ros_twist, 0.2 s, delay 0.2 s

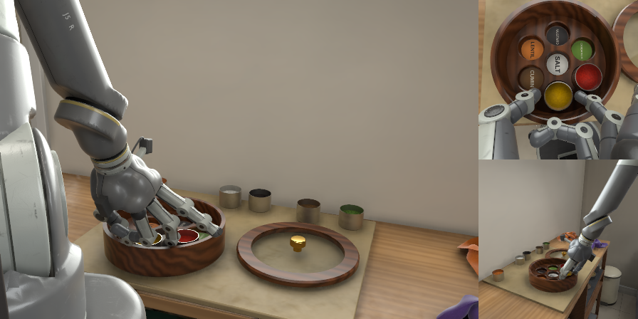R 540 30 67, 38 -14 -91, -26 -97 4, 61, tips 0 -44 175, 30 126 155, 0 41 178, -30 -25 119. Base. Camera -248 -234 498, 94 12 -33, 14 -99 3

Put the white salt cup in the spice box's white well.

twist: {linear: {x: 0.000, y: 0.001, z: 0.029}, angular: {x: 0.00, y: 0.00, z: 0.00}}
gripper: {position: 0.056}
thumb: {thumb_x: 0.000, thumb_y: 0.000, thumb_z: 0.000}
index: {index_x: 0.000, index_y: 0.000, index_z: 0.000}
middle: {middle_x: 0.000, middle_y: 0.000, middle_z: 0.000}
ring: {ring_x: 0.000, ring_y: 0.000, ring_z: 0.000}
cmd_vel: {linear: {x: 0.000, y: 0.000}, angular: {z: 0.00}}
